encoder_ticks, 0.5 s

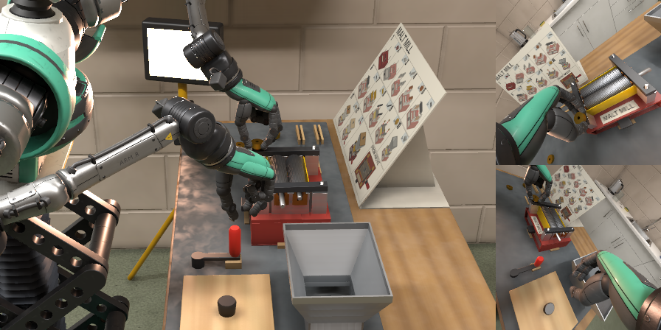R joints -25 82 42 132 88 -63 3, 414 -270 203, 0 0 -100, 82 57 0, 18, tips 15 31 124, 23 63 125, 6 64 125, -10 40 66, -21 39 60. L joints 111 42 -106 127 55 -79 96, 455 67 149, -1 -1 -100, -100 -7 1, 17, tips 16 -30 124, 24 -59 125, 6 -63 125, -10 -40 60, -21 -40 55. Torso joints 215. Base. Camera 386 -1298 858, 3 87 -49, 100 -4 0
1763,2981,2524,3551,3054,1331,2081,18,15,31,124,23,63,125,6,64,125,-10,40,66,-21,39,60,3306,2523,844,3495,2673,1150,3139,17,16,-30,124,24,-59,125,6,-63,125,-10,-40,60,-21,-40,55,215,0,0,2048

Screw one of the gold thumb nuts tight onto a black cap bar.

1761,2985,2521,3549,3053,1335,2082,18,15,31,124,23,63,125,6,64,125,-10,40,66,-22,39,60,3320,2673,806,3432,2966,1567,2275,1,16,-50,117,22,-52,122,5,-51,120,-10,-41,57,-21,-41,51,216,0,0,2048
